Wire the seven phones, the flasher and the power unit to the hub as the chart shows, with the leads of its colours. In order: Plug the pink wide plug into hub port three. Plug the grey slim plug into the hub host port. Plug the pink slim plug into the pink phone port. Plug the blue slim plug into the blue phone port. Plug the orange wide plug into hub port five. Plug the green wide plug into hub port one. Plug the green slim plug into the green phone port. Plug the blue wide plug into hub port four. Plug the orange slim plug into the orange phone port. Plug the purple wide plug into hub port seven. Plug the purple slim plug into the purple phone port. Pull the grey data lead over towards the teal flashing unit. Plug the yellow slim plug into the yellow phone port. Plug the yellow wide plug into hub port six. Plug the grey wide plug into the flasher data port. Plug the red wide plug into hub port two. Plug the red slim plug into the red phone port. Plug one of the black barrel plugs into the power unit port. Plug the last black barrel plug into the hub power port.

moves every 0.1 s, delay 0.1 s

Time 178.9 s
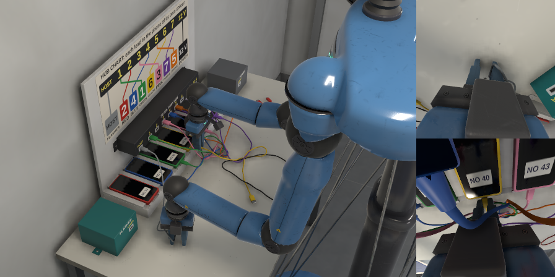C541 R497819603500600500543500590011e569757572 L483829506500600500401500510026e550765464

R488501506502500504500
R486501506
hold
hold
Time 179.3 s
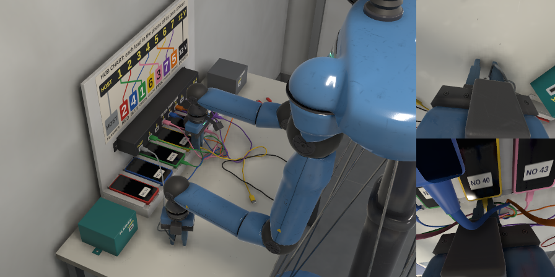C541 R496819604500600501543500590011e568757572 L483828506500600500401500510026e550765464

R496500502501500502500
R502500499500500500500
R503500498499500499500
hold
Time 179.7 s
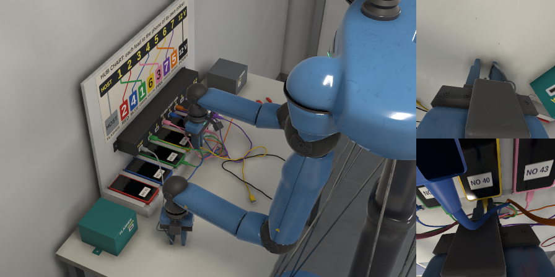C541 R496819604500600500543500590011e570757571 L482829507500600500401500510026e550765464

hold
hold
hold
hold
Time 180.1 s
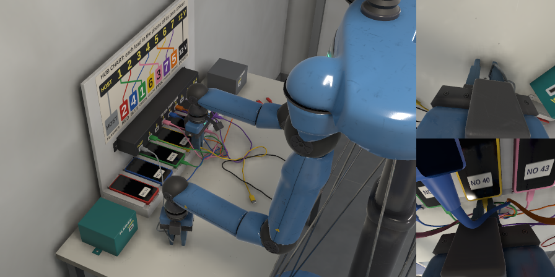C541 R496819603499600500543500590011e570757571 L483829507500600500401500510026e550765464

R502500499500500499512
hold
hold
hold
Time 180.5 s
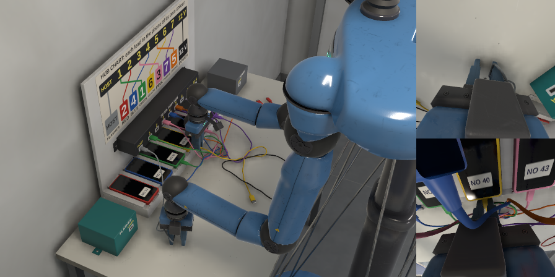C541 R496819603500600501543500590011e570757571 L483829507500600500401500510026e550765464

hold
hold
R500499500 L500499500501499500500
R500496500 L500498499504499499500
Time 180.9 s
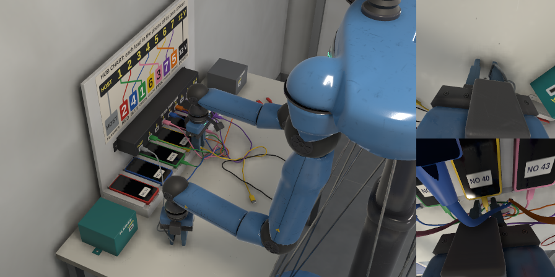C541 R497819603500600500543500590023e570757571 L483829507500600500400500510026e550765464

R502492499 L501495497508498499500
R506485497500499500500 L502491495514497499500
R510479495500498500500 L503488493519496499500
R516477491500493500500 L503486492522496499500
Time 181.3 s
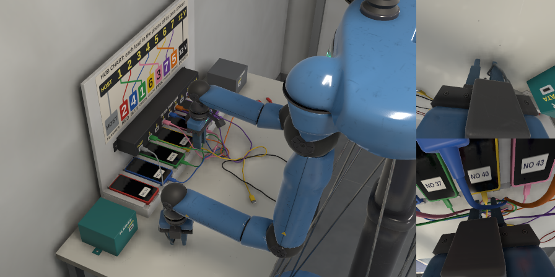C541 R498814602500600500542500591023e571758571 L483826505501599517400500506026e554766461

R520479487500487500503 L503486492522496499500
R525486482500478500500 L503485492522496500500
R529493479500471500505 L503484492522495500500
R531496477500467499500 L503483492522495500500
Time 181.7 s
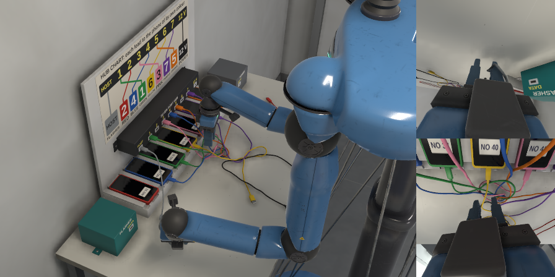C541 R510806595499600501511499599028e583763565 L485818501499585553400500499026e564766458

R530497476500466499500 L503482492521496501500
R527499476499466500500 L504482490518497501500
R524501475499466500500 L503482488515497501500
R521505473500466499500 L503482486509498500500
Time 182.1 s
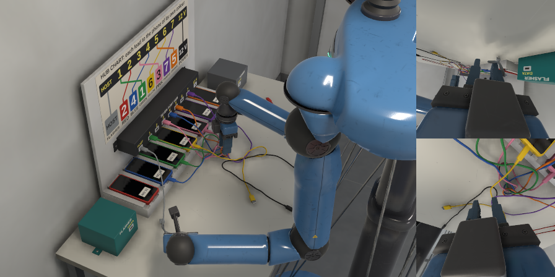C541 R522806584499600500460500591028e596765559 L486810496494566575400499493026e569765460

R518507472500465499500 L502482485
R516508472500465500500 L501486487
R516508472500466500500 L501491491
R516508472499466500500 L501495496
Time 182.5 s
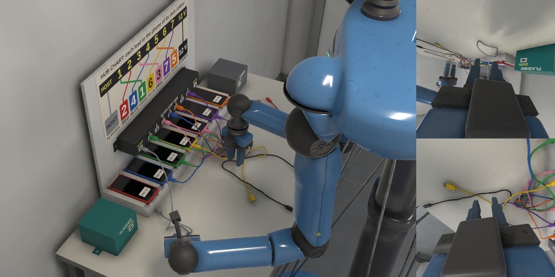C541 R530809571500600501418500558028e607766556 L487804491494565576400500492026e569765461

R516509472499466500500
R516508472500466500500
R516508472500466500500
R515508473499468500500
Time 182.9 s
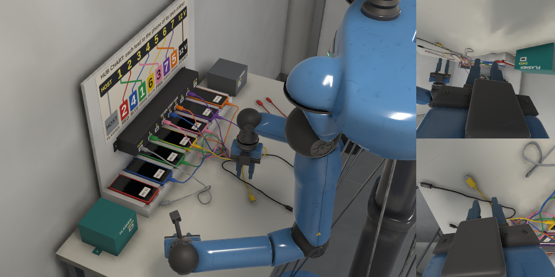C541 R537813558500600500400500508028e616765556 L487803491494565576400500492026e569765461

R514507476499471500500
R511505482500478500500
R506503489500486500500
R503502495499494500500
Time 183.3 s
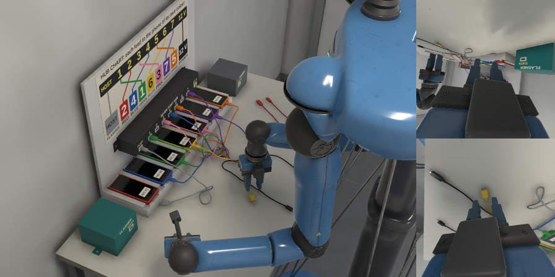C541 R542815551500600500403500475028e621764558 L487804491494565576400500492026e569765461

hold
R500500500500500500500
L500500500
R500500500
R500504502
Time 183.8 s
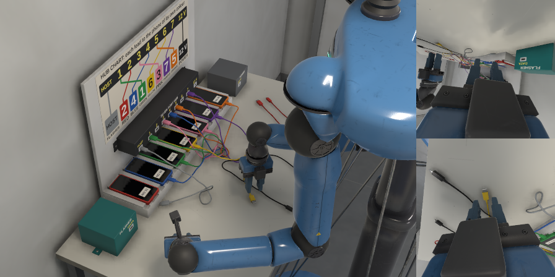C541 R542816550500600500404500472028e622764558 L487804491494565576400500492026e569765461

R499510503500501500500
R498518505500502500500
R498523506500502500500
R499522504500502500500
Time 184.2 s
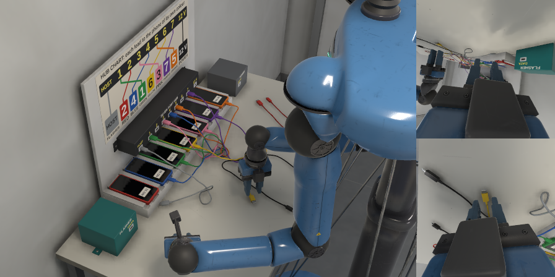C541 R541823552500600500403500474028e621764557 L487804491494565576400500492026e569765461

R499518502
R500512501
R500507501
hold
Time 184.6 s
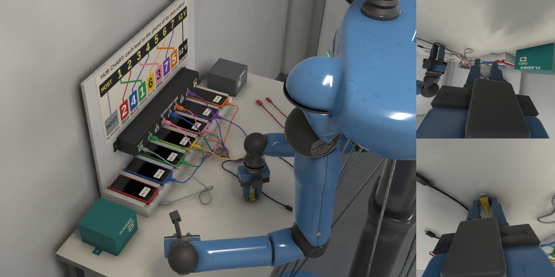C541 R541829553500600500403500475028e621764557 L487804491494565576400500492026e569765461

hold
R500500500500500500472
hold
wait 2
R500499499
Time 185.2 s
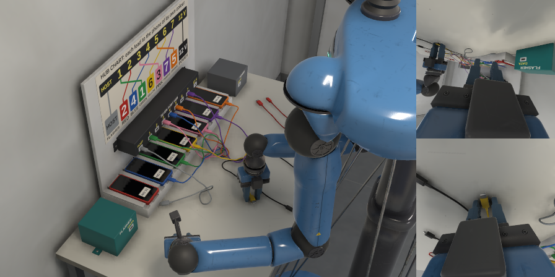C541 R541829553500600500403500475017e621764557 L487804491494565576400500492026e569765461

hold
hold
hold
R500496500 L500500504497504500500
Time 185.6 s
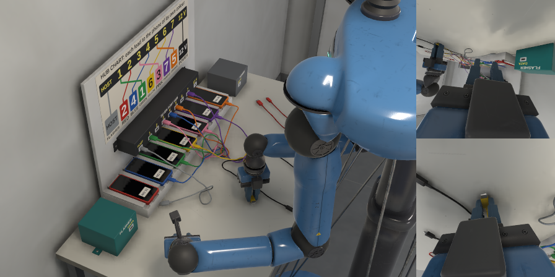C541 R541829552500600500403500475015e621764557 L487804491494565576400500492026e569765461

R500490501500501500500 L499501510493509500500
R498482504500503500500 L499503517488515501500
R495477508500507500500 L498504523483521502503
R490474516500514500500 L497504526480525503500
